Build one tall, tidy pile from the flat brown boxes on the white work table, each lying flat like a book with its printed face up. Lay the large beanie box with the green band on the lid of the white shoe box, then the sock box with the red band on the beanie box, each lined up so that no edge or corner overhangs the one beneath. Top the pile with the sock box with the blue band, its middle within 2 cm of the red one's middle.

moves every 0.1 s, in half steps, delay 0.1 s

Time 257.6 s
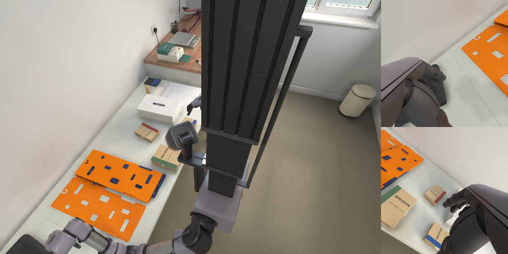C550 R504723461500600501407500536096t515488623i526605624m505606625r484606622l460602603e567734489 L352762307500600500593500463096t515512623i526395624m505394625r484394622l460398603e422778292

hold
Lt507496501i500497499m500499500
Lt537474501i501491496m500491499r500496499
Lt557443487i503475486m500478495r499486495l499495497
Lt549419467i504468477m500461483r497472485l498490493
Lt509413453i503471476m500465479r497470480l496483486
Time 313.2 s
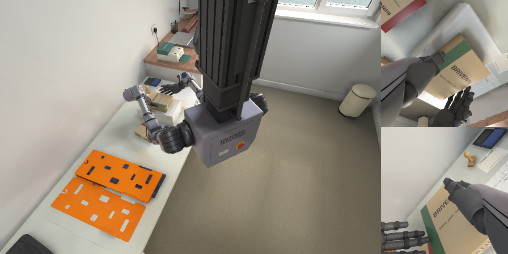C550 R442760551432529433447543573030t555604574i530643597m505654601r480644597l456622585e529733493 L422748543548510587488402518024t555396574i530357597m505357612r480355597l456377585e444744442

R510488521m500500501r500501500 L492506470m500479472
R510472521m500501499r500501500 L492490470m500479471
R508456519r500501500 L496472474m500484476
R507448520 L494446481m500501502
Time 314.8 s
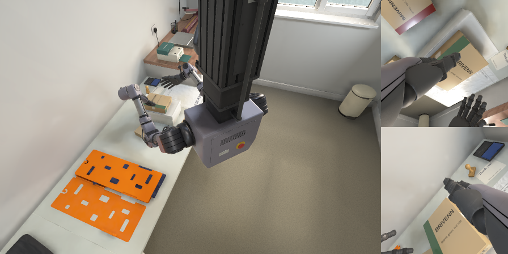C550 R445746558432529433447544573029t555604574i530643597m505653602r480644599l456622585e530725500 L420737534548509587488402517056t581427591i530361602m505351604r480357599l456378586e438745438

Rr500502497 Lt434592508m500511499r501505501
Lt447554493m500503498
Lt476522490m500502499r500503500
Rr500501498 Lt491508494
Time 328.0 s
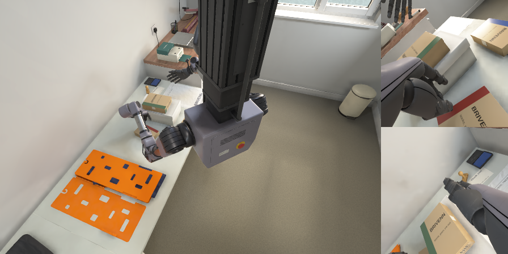C550 R458738565432529433447544573029t555604574i530643597m505653602r480645597l456622585e538725504 L410778500499600500447499415014t515457624i525405627m505449626r488445622l470445609e439756420

hold
Lt500497499i501493499m500502499r499485500l497485501
Lr498481500l496481500
hold
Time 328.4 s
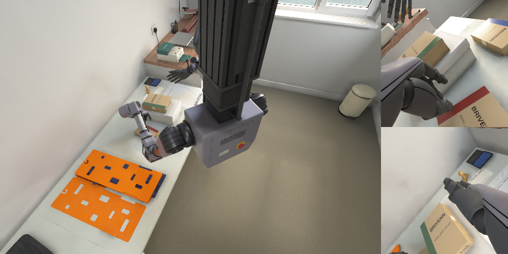C550 R458738565432529433447544573029t555604574i530643597m505653602r480645597l456622585e538725504 L410778500499600500447499415015t515456624i525401627m505449626r488440622l469439610e439756420

Lt499501500m500500499r500505500l501504499
Li500503500r501506500l501505500
Li499505500r501506499l501505500
Li500505500m500501500r500504499l501504500
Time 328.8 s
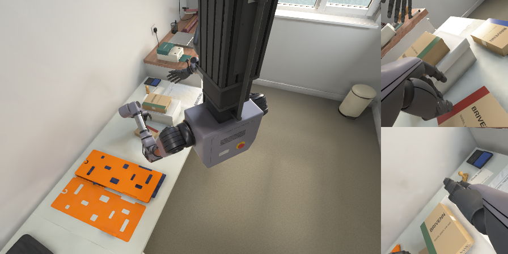C550 R458738565432529433447544573029t555604574i530643597m505653602r480645597l456622585e538725504 L410778500499600500447499415016t515456624i525401626m505449625r488437622l468436609e439756420

Li500504500r500505500l501505500
Li500505500l501505500
Li500505500r500505500l501505500
Li500504500r500505500l501506500
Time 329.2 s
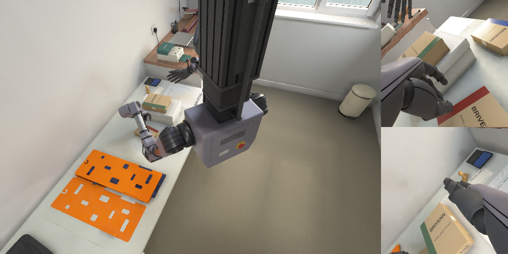C550 R458738565432529433447544573029t555604574i530643597m505653602r480645597l456622585e538725504 L410778500499600500447499415013t515457624i525408626m505449626r488442622l469441609e439756420

Lt500502500i500505500r500505500l501506500
Li500505500r500505500
Li500505500r500503500
Li500505500
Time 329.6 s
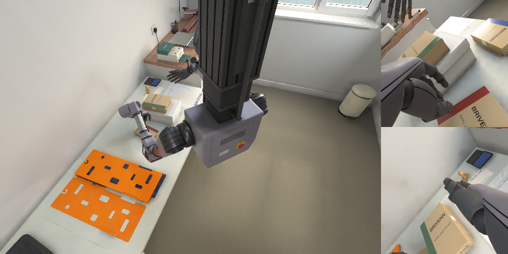C550 R458738565432529433447544573029t555604574i530643597m505653602r480645597l456622585e538725504 L410778500499600500447499415011t516458624i524414625m505449626r489448622l471447610e439756420

Lt499501500i500505500
Li500505500
Li500505500
Lt500501501i500505500
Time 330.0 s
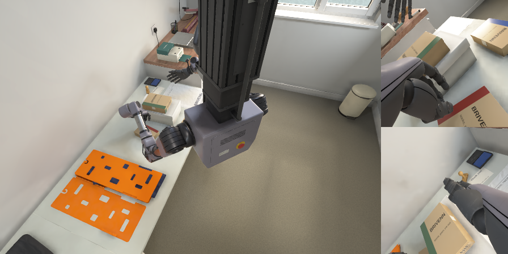C550 R458738565432529433447544573029t555604574i530643597m505653602r480645597l456622585e538725504 L410778500499600500447499415009t515458624i524420625m505449625r489449622l471448609e439756420

Li500505500
Lt500501500i500505500
Li499505500
Li499505500
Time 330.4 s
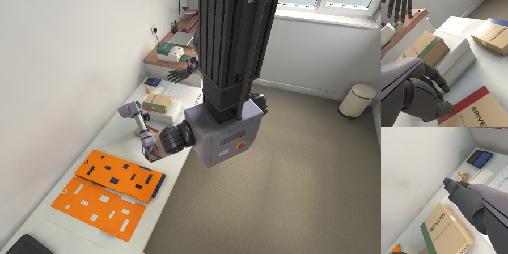C550 R458738565432529433447544573029t555604574i530643597m505653602r480645597l456622585e538725504 L410778500499600500447499415007t515459625i523426625m505449625r489449622l471448609e439756420

Li499505500
Lt500504500i499510500m500495500r500495500l499496500
Lt500508500m500493499r499488501l498493500
Lt500511500i500502500m500488500r499490500l498489500
